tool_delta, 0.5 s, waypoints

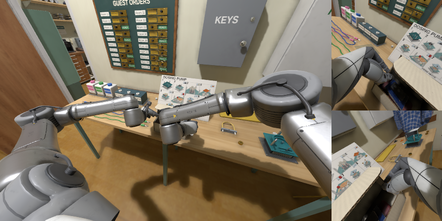R 122 439 486, -3 52 85, 100 5 0, 0, tips 17 41 134, 18 57 136, 7 48 68, -11 46 60. L -57 437 554, 68 61 41, 57 -9 -82, 0, tips 17 -39 134, 18 -58 136, 7 -49 68, -11 -46 60. Base. Head 27 36. Camera 1364, 0 59 81, 100 0 0

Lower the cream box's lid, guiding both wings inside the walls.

R479504505494509496500t503523490i504477490m500500500r500500500 L478499507497505506501t502476490i504523489m500500500r500500500 B500500500 E499500
